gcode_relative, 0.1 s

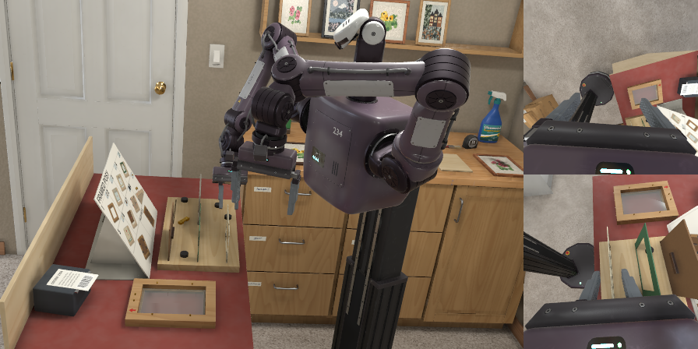R 222 -361 157, 24 52 -82, 91 -41 0, 38. L 423 181 469, 0 0 -100, 70 -71 0, 110. Base. Camera 985 1108 1020, -47 -78 -41, -88 47 9

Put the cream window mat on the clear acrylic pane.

T1 G91 G1 X2.3 Y5.2 Z-7.5 A-0.2 B0.0 C0.0 S38.4
